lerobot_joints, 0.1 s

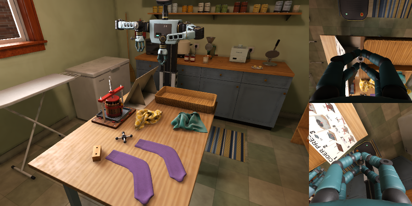R joints 98 43 -90 118 97 -92 -165, 400 -116 398, -1 0 -100, -50 -86 0, 0, tips 18 -5 130, 19 7 130, -19 6 131, -19 -7 131. L joints 86 44 -97 118 -97 82 166, 402 119 299, 0 -1 -100, -3 100 -1, 0, tips 18 7 130, 19 -5 131, -19 -7 130, -19 6 130. Torso joints 928. Base. Camera 1894 726 725, -80 -37 -47, -42 91 0
{"right_j1.pos": 97.5, "right_j2.pos": 42.8, "right_j3.pos": -90.3, "right_j4.pos": 117.7, "right_j5.pos": 97.4, "right_j6.pos": -91.5, "right_j7.pos": -164.8, "right_grip.pos": 0, "right_thumb_x.pos": 18.3, "right_thumb_y.pos": -5.2, "right_thumb_z.pos": 129.8, "right_index_x.pos": 18.6, "right_index_y.pos": 7.5, "right_index_z.pos": 129.8, "right_middle_x.pos": -18.6, "right_middle_y.pos": 5.5, "right_middle_z.pos": 130.9, "right_ring_x.pos": -18.6, "right_ring_y.pos": -7.0, "right_ring_z.pos": 130.5, "left_j1.pos": 86.5, "left_j2.pos": 43.8, "left_j3.pos": -97.0, "left_j4.pos": 117.7, "left_j5.pos": -96.8, "left_j6.pos": 82.1, "left_j7.pos": 166.0, "left_grip.pos": 0, "left_thumb_x.pos": 18.2, "left_thumb_y.pos": 7.3, "left_thumb_z.pos": 129.9, "left_index_x.pos": 18.6, "left_index_y.pos": -5.2, "left_index_z.pos": 130.5, "left_middle_x.pos": -18.6, "left_middle_y.pos": -6.8, "left_middle_z.pos": 129.9, "left_ring_x.pos": -18.6, "left_ring_y.pos": 5.8, "left_ring_z.pos": 130.2, "t1.pos": 928.2, "forward.pos": 0.0, "left.pos": 0.0, "turn_left.pos": 0.0}

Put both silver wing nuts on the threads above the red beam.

{"right_j1.pos": 97.6, "right_j2.pos": 42.6, "right_j3.pos": -90.3, "right_j4.pos": 117.6, "right_j5.pos": 97.4, "right_j6.pos": -91.6, "right_j7.pos": -164.7, "right_grip.pos": 0, "right_thumb_x.pos": 18.2, "right_thumb_y.pos": 25.0, "right_thumb_z.pos": 108.6, "right_index_x.pos": 19.6, "right_index_y.pos": -37.5, "right_index_z.pos": 79.8, "right_middle_x.pos": -18.1, "right_middle_y.pos": -41.4, "right_middle_z.pos": 74.4, "right_ring_x.pos": -17.6, "right_ring_y.pos": 39.0, "right_ring_z.pos": 79.5, "left_j1.pos": 86.5, "left_j2.pos": 44.0, "left_j3.pos": -97.0, "left_j4.pos": 117.8, "left_j5.pos": -96.8, "left_j6.pos": 82.0, "left_j7.pos": 165.9, "left_grip.pos": 0, "left_thumb_x.pos": 18.4, "left_thumb_y.pos": -24.0, "left_thumb_z.pos": 108.6, "left_index_x.pos": 18.6, "left_index_y.pos": 41.2, "left_index_z.pos": 78.2, "left_middle_x.pos": -18.6, "left_middle_y.pos": 38.2, "left_middle_z.pos": 76.9, "left_ring_x.pos": -18.6, "left_ring_y.pos": -39.3, "left_ring_z.pos": 79.7, "t1.pos": 928.2, "forward.pos": 0.2, "left.pos": -27.8, "turn_left.pos": -0.1}
